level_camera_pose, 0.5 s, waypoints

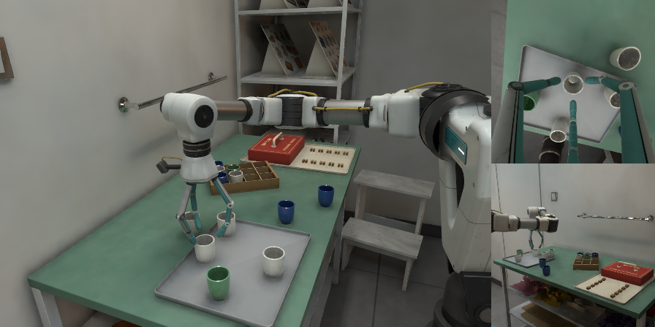R -112 464 722, 0 100 0, 55 0 83, 58, tips 0 -36 199, 30 17 199, -31 18 200. Base. Camera 548, -1 37 93, 100 3 0
R472616430500600500555500583058t500500500i500500500m500500500 B500500500

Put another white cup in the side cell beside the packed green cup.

R472622431500600500555500583054t500503500i498499500m503498500
